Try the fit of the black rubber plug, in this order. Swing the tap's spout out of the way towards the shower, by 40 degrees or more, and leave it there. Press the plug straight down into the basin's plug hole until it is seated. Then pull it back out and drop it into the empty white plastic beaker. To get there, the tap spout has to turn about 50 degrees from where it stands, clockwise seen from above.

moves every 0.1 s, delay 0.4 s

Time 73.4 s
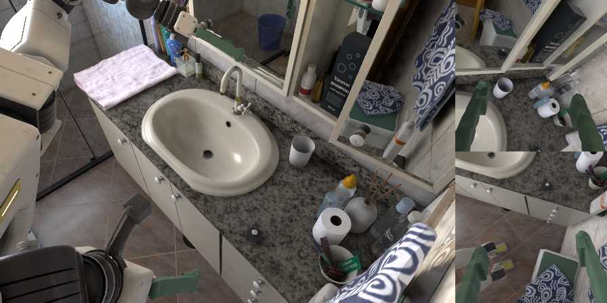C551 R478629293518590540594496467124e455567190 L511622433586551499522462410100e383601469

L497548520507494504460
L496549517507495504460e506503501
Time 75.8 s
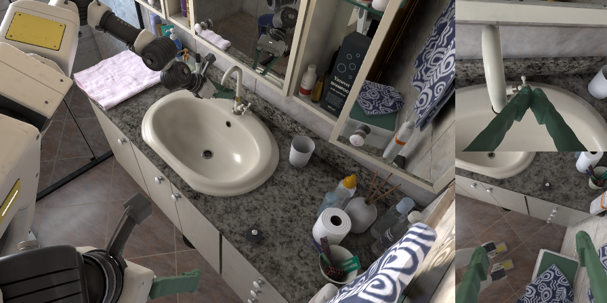C551 R478629293518590540594496467124e455567190 L509691471569562539549500413000e392605470

L495500521
L497500515500501500500
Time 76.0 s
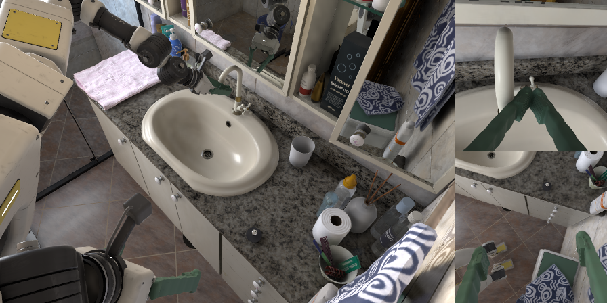C551 R478629293518590540594496467124e455567190 L506691477569562537547500412000e387603469

L499500507500501500500
hold
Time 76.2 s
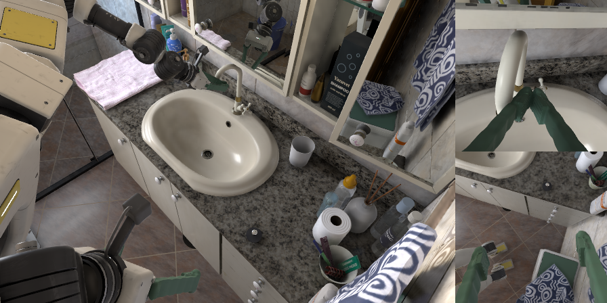C551 R478629293518590540594496467124e455567190 L503691483570562535544500410000e384600468

hold
L502500495500501500500
